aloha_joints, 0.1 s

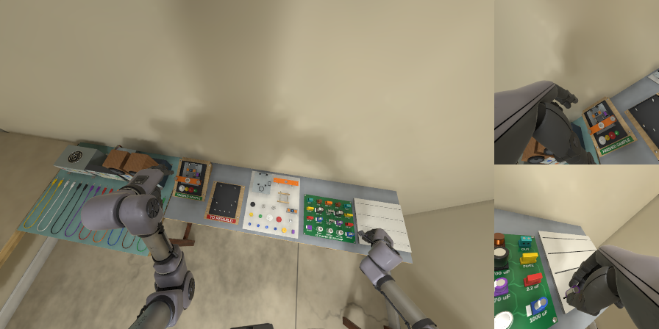R joints -44 41 96 -12 -48 103, 195 -570 79, 0 0 -100, 42 -91 0, 8, tips 15 35 124, 21 58 126, 5 57 125, -12 41 57, -27 38 53. L joints 8 -1 139 2 -106 -9, 428 264 374, 7 6 -100, -99 15 -5, 96, tips 15 12 123, 26 -105 124, 5 -106 125, -16 -106 122, -40 -102 103. Torso joints 738. Base. Head -6 64. Camera 221 -6 930, 43 -4 -90, -10 -100 0
[0.138, -0.016, 2.422, 0.030, -1.858, -0.161, 1.00, 0.015, 0.012, 0.123, 0.026, -0.105, 0.124, 0.005, -0.106, 0.125, -0.016, -0.106, 0.122, -0.040, -0.102, 0.103, -0.774, 0.709, 1.683, -0.211, -0.845, 1.805, 0.08, 0.015, 0.035, 0.124, 0.021, 0.058, 0.126, 0.005, 0.057, 0.125, -0.012, 0.041, 0.057, -0.027, 0.038, 0.053, 0.738, 0.000, 0.000, 0.000, -0.099, 1.122]

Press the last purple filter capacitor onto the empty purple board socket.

[0.139, -0.016, 2.422, 0.031, -1.858, -0.160, 1.00, 0.015, 0.012, 0.123, 0.026, -0.105, 0.124, 0.005, -0.106, 0.125, -0.016, -0.106, 0.122, -0.040, -0.102, 0.103, -0.729, 0.599, 1.773, -0.256, -0.956, 1.712, 0.00, 0.017, 0.052, 0.118, 0.020, 0.048, 0.122, 0.005, 0.049, 0.122, -0.011, 0.041, 0.056, -0.027, 0.039, 0.052, 0.738, 0.000, 0.000, 0.000, -0.099, 1.122]
